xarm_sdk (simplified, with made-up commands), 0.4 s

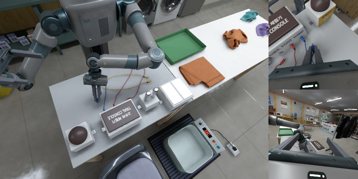R 387 -375 385, 51 86 -7, 86 -51 3, 128. L 491 -187 80, 41 -25 -88, -51 -86 0, 12. Camera 868 -197 849, -38 29 -88, 49 87 8
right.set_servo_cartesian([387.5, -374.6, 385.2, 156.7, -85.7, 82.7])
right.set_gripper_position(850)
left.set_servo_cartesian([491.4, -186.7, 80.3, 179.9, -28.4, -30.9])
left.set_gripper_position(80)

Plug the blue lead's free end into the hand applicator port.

right.set_servo_cartesian([387.6, -374.5, 385.1, 156.1, -85.6, 83.3])
left.set_servo_cartesian([486.3, -66.1, 81.9, 180.2, -27.8, -21.5])
left.set_gripper_position(1)
